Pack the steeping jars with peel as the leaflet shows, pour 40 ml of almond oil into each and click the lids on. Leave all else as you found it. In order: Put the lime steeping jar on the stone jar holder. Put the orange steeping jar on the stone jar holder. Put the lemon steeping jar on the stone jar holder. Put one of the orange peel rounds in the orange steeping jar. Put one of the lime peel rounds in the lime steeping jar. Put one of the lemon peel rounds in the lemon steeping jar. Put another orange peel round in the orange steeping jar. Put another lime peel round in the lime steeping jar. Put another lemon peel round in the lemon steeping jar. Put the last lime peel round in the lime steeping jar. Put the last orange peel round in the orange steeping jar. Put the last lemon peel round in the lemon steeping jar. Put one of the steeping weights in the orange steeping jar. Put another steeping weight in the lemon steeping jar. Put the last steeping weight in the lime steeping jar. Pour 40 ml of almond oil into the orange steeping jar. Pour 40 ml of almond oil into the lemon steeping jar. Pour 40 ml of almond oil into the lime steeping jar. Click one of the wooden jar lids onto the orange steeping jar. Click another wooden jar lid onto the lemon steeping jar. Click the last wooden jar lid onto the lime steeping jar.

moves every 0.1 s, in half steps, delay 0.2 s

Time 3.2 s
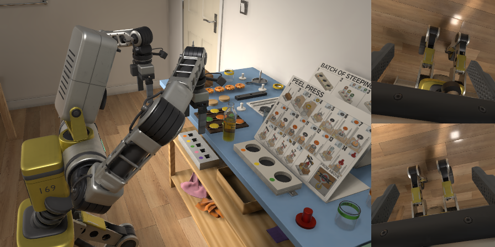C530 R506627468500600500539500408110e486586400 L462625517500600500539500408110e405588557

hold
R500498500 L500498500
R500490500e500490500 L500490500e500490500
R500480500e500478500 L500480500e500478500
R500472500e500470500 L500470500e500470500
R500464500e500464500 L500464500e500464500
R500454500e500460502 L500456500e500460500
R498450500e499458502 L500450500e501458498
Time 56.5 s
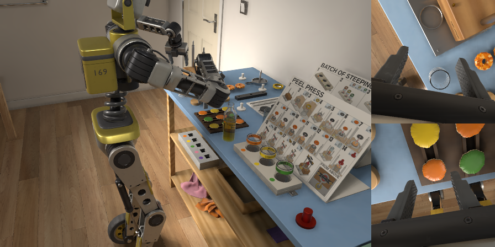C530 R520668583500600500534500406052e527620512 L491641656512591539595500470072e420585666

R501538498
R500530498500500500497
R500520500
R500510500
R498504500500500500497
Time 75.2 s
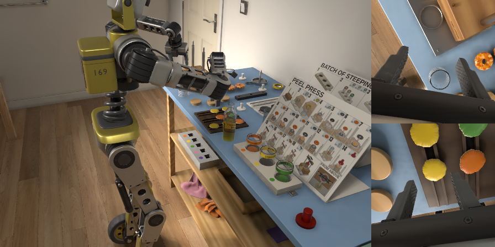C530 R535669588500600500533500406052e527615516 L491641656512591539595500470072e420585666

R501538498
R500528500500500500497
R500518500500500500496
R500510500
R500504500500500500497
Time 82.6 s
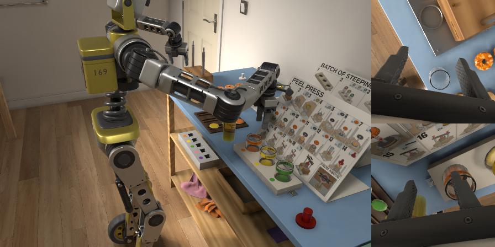C530 R573655520500600500515500401052e532606461 L492641656512591539595500470072e420585666

R463502592500492500500
R461502592502492500500
R458508589502492500500
R451516584500492500500
R443526578500492500500
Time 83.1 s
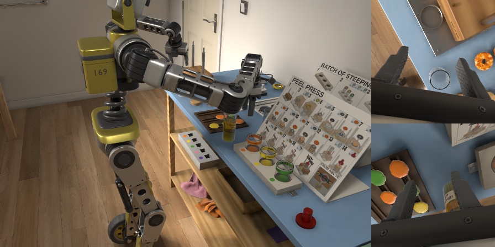C530 R562655548500600500523500403052e536609483 L492641656512591539595500470072e420585666

R439532571500492500500
R439534560500492500500e485528549
R443534553502492500500
R454528540502494501500
R469518526
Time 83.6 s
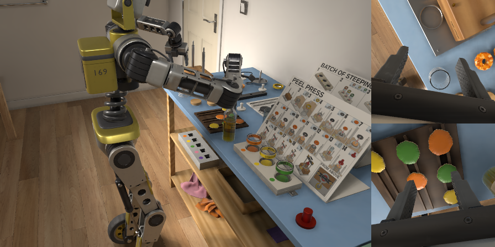C530 R548662566500600499530499405052e534613496 L492641656512591539595500470072e420585666

R484510512500498500500
hold
hold
hold
hold
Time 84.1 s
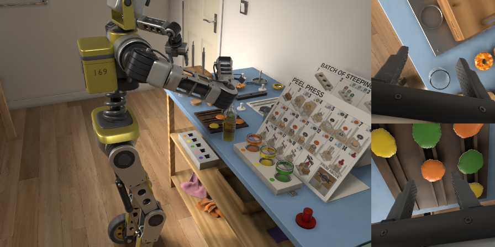C530 R541667573500600500533500406052e532616501 L492641656512591539595500470072e420584666

R500512500
R500526500
R500536500
R500540500
R500536500
R502528500500500500497
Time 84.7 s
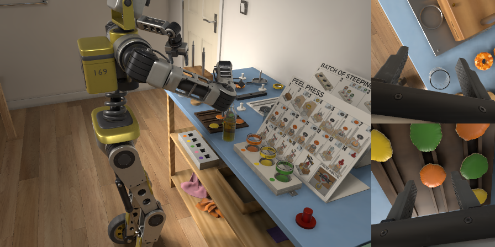C530 R541673573500600500533500406052e531618501 L492641656512591539595500470072e420584666

R500518500500500500496
R500510498
R500504500500500500497
hold
R500500500500500500497
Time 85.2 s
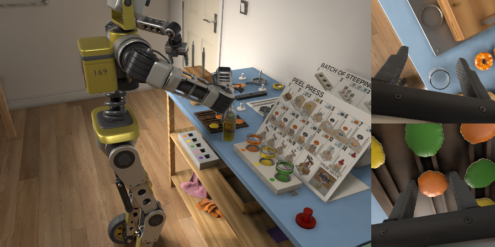C530 R541679572500600500533500406045e530620501 L491641656512591539595500470072e420584666

hold
R500500500500500500497
hold
hold
hold
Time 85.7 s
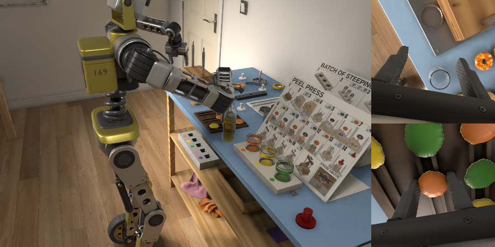C530 R541679572500600500533500406041e530620501 L492641656512591539595500470072e420584666

R500500500500500500497
R500500500500500500496
hold
hold
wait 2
R500500500500500500497
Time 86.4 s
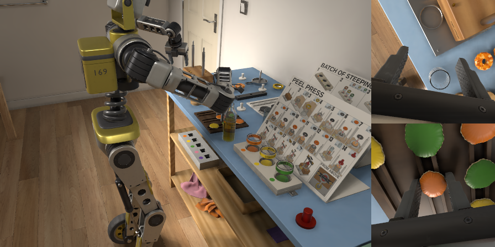C530 R541679573500600500533500406036e530620501 L492641656512591539595500470072e420584666

R500500500500500500496
R500500500500500500508
hold
R500500500500500500508
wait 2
R501482498
R509464494
R529448483
R548438470500498500500
R559432457
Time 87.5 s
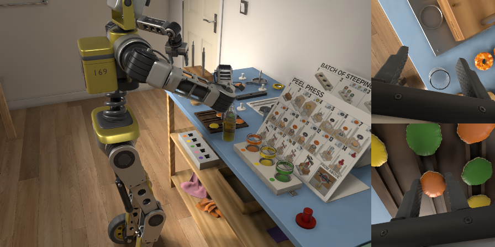C530 R542675572500600500533500406035e531618501 L491641656512591539595500470072e420584666

R563436447500498500500e517470461
R560448434500498500500e512478450
R554464419
R545480408500498500500
R540494402
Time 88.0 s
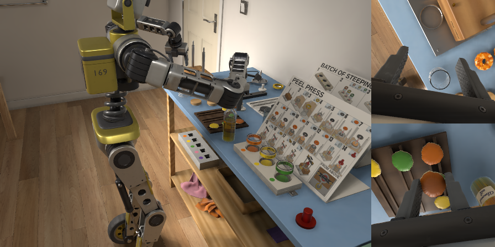C530 R559657557500600501535501406035e536609486 L492641656512591539595500470072e420585666

R533502399498498500500
R524504397498498500500
R513508396500498500500
R503510396500498500500
R492514401
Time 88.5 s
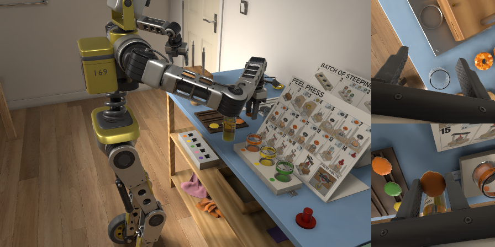C530 R567656532500600500537500407035e534607468 L492641656512591539595500470072e420585666

R484516411500498500500
R487518437
R493518465
R497512486
hold
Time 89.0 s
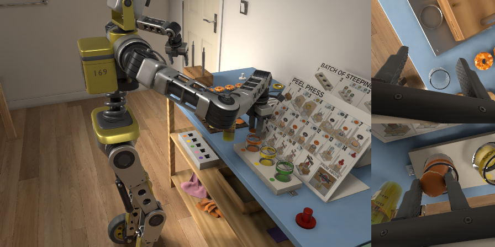C530 R566660507500600501538500408035e525605447 L491641656512591539595500470072e420585666

hold
R501502498500500500517
hold
R501502498
hold
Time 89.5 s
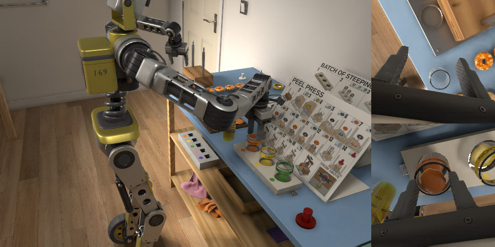C530 R565662505500600500538500408052e524605446 L492641656512591539595500470072e420585666

hold
hold
hold
hold
R499484502
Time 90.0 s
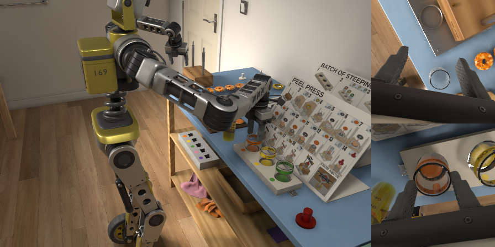C530 R566662505500600500538500408052e524605446 L492641656512591539595500470072e420585666

R500472510
R503476536500498500500
R503488563499496502500
R503504586498494500500
R502516600500494500500
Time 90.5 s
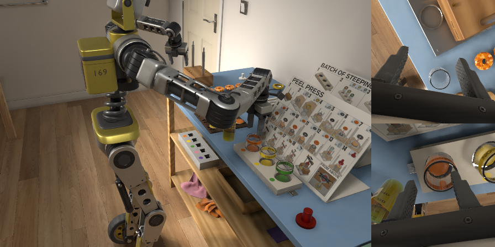C530 R566657510500600500539500408052e526605448 L491641656512591539595500470072e420585666

R493520605500494500500
R479522600500494500500
R461522594502494500500
R445522588501494498500
R437520577500494498500
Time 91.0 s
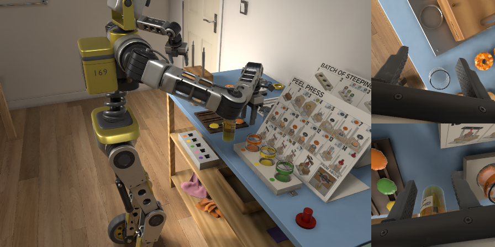C530 R563662537499600499544500410052e534609470 L492641656512591539595500470072e420585666

R436520567500494500500e494528551
R449516552e493522539
R465510533502498500500
R483504516500498500500
R495502505
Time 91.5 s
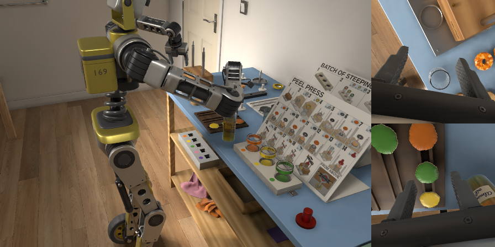C530 R547667556500600500548500413052e534615485 L492641656512591539595500470072e420584666

R500500500
hold
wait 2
R500512500
R500526500
R500536500
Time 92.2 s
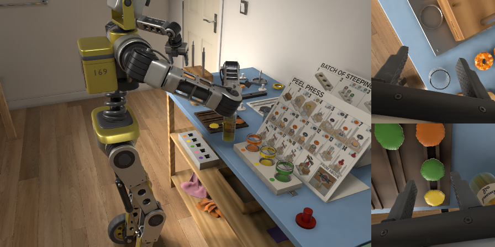C530 R546667557500600499549500413052e533615486 L492641656512591539595500470072e420584666

R502540501
R502536501
R500528500500500500497
R500516500502500500496
R500508500502500500497
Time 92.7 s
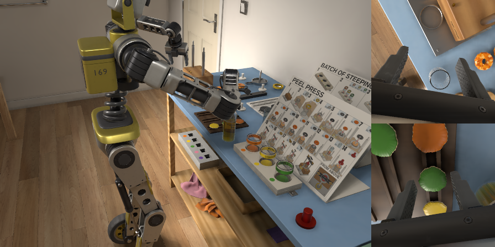C530 R546677557500600499549500413052e532619487 L492641656512591539595500470072e420584666

R500504500500500500500
R500502500500500500497
hold
R500500500500500500497
hold
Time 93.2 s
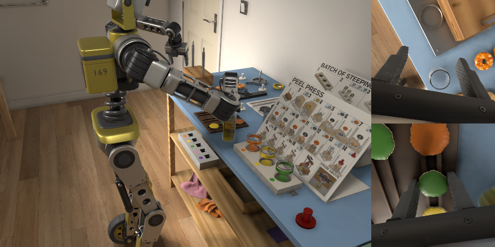C530 R546679557500600500549500413042e531620487 L491641656512591539595500470072e420584666

hold
R500500500500500500497
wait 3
R500500500500500500497
R500500500500500500496
R500500500500500500508
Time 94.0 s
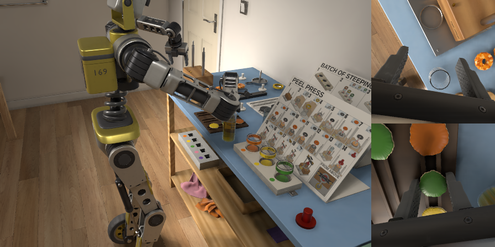C530 R546679557500600500549500413037e531620487 L492641656512591539595500470072e420584666

hold
R500500500500500500508
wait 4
R501486498
R506468492500502500500
R525456475500508500500
R543452456500514500500
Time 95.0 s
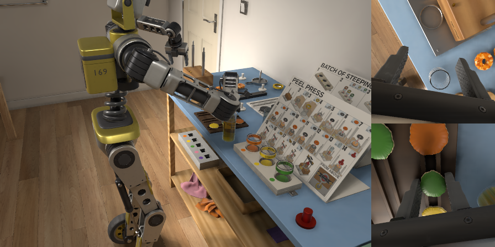C530 R547677557500600500549500413035e532618486 L492641656512591539595500470072e420584666

R555450445500518500500
R559448440498520500500
R558450436498522500500
R557456430500522500500e500480457
R553466423500522500500
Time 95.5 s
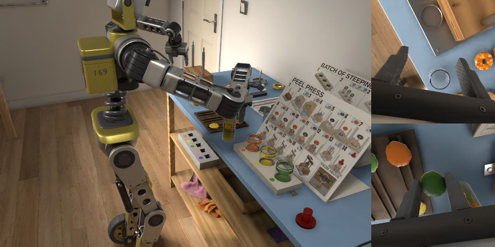C530 R558664545500600500537500407035e534612477 L492641656512591539595500470072e420584666

R547476416500522500500
R544486411500522500500
R539496408500520500500
R537500407500520500500
R536500405500522500500
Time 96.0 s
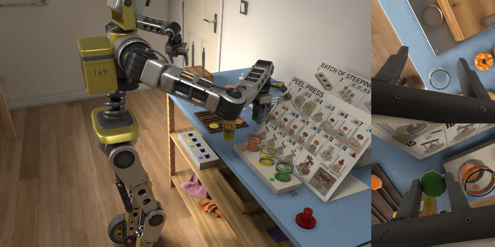C530 R573656520499600500514500401035e531606460 L491641656512591539595500470072e420585666

R534500405498520500500
R532502406498520500500
R526504403500520498500
R517506401500520498500
R507508402500522500500
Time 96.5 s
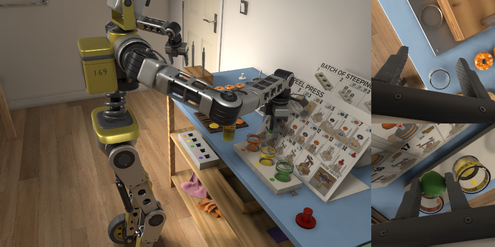C530 R582656497499600500496500400035e527604451 L492641656512591539595500470072e420585666

R500510401500522500500
R495512404500520500500
R492512416500518500500
R492516442498512500500
R495518470498506500500
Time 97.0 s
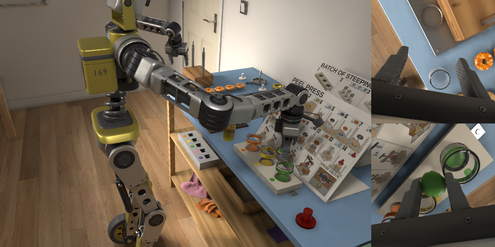C530 R584658469500600500476500403035e519601438 L492641656512591539595500470072e420585666

R499512488
hold
hold
hold
R498502500502500500517
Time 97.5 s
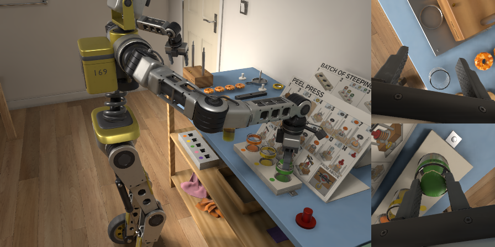C530 R583661461500600500471500404035e516600435 L491641656512591539595500470072e420585666

hold
hold
hold
hold
hold
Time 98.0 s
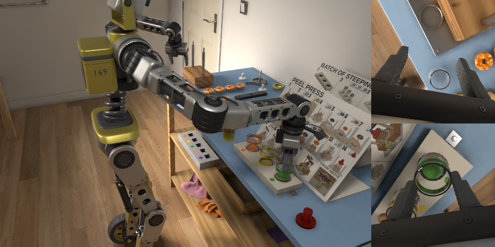C530 R583662461500600500471500404052e516600435 L492641656512591539595500470072e420585666

hold
hold
R495488503
R486478510500498500500
R463480524499496496500
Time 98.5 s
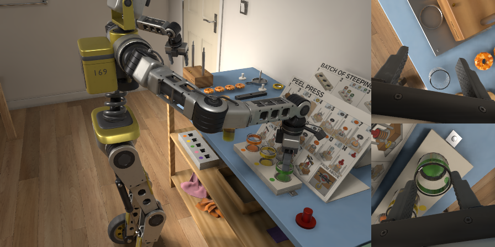C530 R582661461500600501471500404052e515600435 L492641656512591539595500470072e420585666

R438486540499492494500
R421490548499490494500
R418490553501488494500
R419490557501488494500
R421492563501488494500
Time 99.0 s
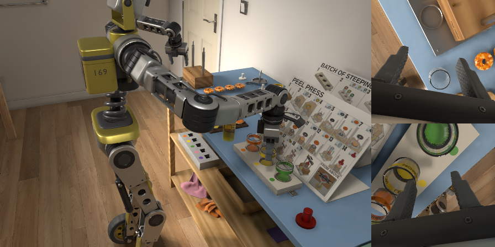C530 R568657470505600499477500403052e509596428 L491641656512591539595500470072e420585666

R427494570501488494500
R434496574501490496500
R440498581499490496500
R447500585499488494500
R449500587501488494500
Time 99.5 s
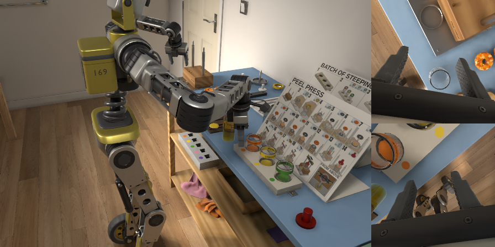C530 R547655489511599500488501401052e505594426 L491641656512591539595500470072e420585666

R449500587501488494500
R450500589501488494500
R454502590501488494500
R461510592498488492500
R470516594498488492500
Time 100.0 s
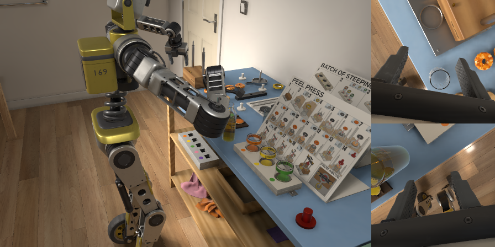C530 R533655513517598501500502400052e517606439 L492641656512591539595500470072e420585666

R484524595501488494500
R496532594501488494500
R505536589501488494500
R509534580501490494500
R509528562501492494500
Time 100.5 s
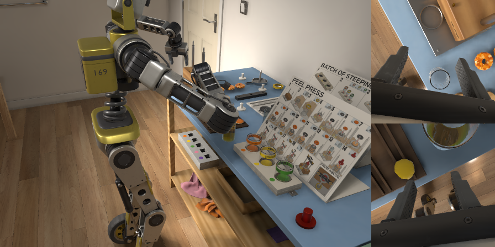C530 R528661539524597503511500401052e528619465 L492641656512591539595500470072e420585666

R508520541501494496500
R505510519
hold
R500500500
hold
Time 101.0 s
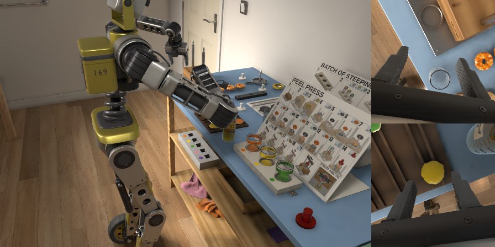C530 R530667552527596504516500401052e529622479 L492641656512591539595500470072e420585666

R500502500
R504512499
R506524499
R506534501
R507538502
R504534501
R502526501500500500497
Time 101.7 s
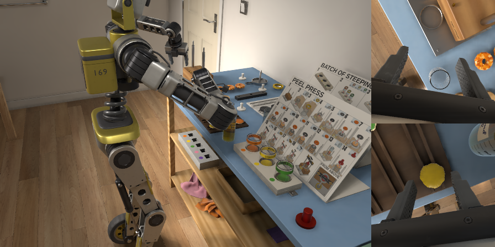C530 R531673552527596504516500401052e528624478 L492641656512591539595500470072e420585666

R502518500500500500496
R500510500
R500504500500500500497
hold
R500500500500500500497
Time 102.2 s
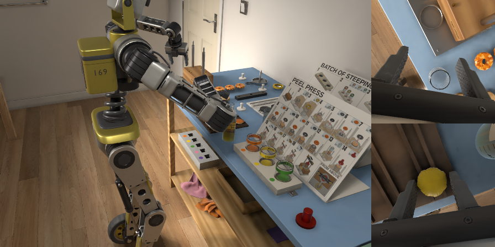C530 R531678552527596504516500401048e527626478 L492641656512591539595500470072e420585666

hold
R500500500500500500497
hold
hold
hold
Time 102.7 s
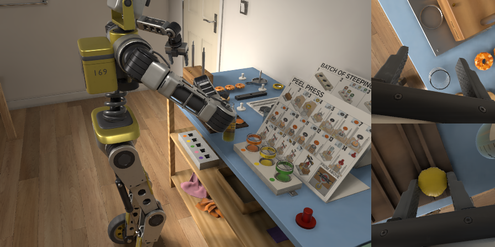C530 R531678552527596504516500401040e527626478 L491641656512591539595500470072e420585666

R500500500500500500497
R500500500500500500496
R500500500500500500508
hold
R502500500500500500508
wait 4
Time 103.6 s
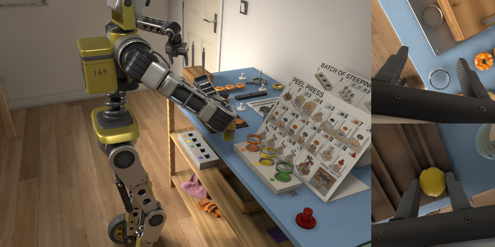C530 R532678552527596504516500401037e527626478 L492641656512591539595500470072e420585666

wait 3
R498500500500500500508
R498492499
R500476498
R499456486
R491442465
R485436440500498500500
R483438422
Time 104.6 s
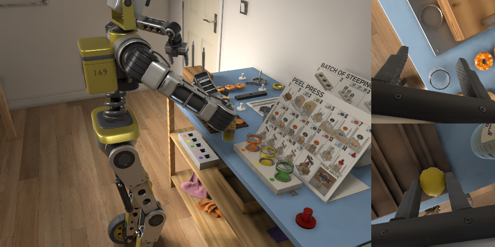C530 R531673551527596505516500401036e528624477 L492641656512591539595500470072e420585666

R490448410
R503458403498498500500
R521470400
R540484402500498500500
R551494405
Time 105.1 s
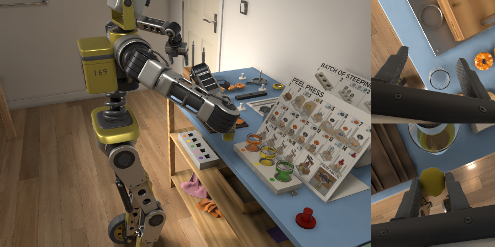C530 R529657529527596505518500402036e526613455 L492641656512591539595500470072e420585666

R555498406500498500500
R562500410
R571504419
R579506427500498500500
R588510437
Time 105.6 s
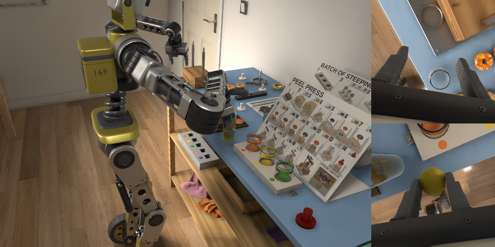C530 R543655503527596506520500402036e510598430 L491641656512591539595500470072e420585666

R592512448
R592512457498498499500
R578512466
R551516479500498500500
R524516490
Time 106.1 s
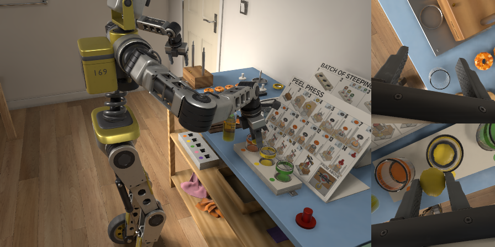C530 R569658485527596506521500402036e508596428 L492641656512591539595500470072e420585666

R509510496
hold
hold
R496500501500500500516
hold
